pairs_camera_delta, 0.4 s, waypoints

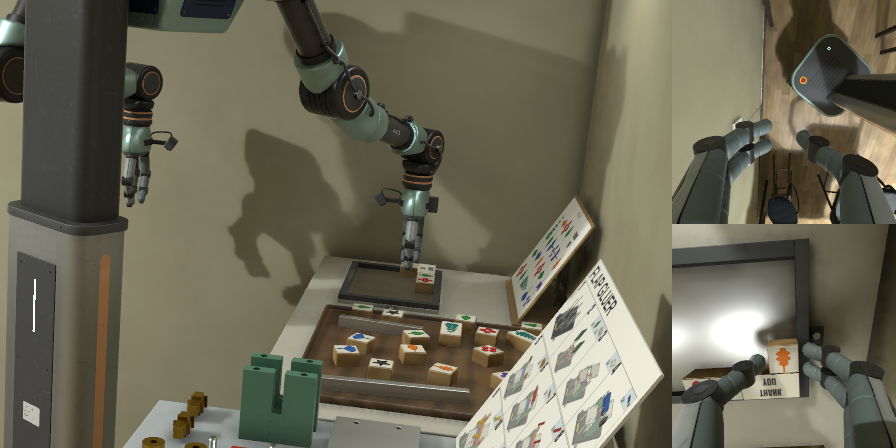R 149 70 2159, -9 97 21, 13 -20 97, 40, tips 0 -29 145, 12 28 146, -12 28 146. L -411 -55 2152, -9 97 21, -8 21 -98, 25, tips 0 22 145, 12 -21 146, -12 -21 146. Base. Camera 560, 9 -97 -21

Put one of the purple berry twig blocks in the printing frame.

R: position x=+2 y=-24 z=-6 grip=+3 thumb thumb_x=+0 thumb_y=-1 thumb_z=+0 index index_x=+0 index_y=+2 index_z=+0 middle middle_x=+0 middle_y=+1 middle_z=+0 | L: position x=+0 y=+0 z=+0 grip=+1 thumb thumb_x=+0 thumb_y=+1 thumb_z=-1 index index_x=+0 index_y=+0 index_z=+0 middle middle_x=+0 middle_y=+0 middle_z=+0 | base forward=+0 left=+0 turn_left=+0.0
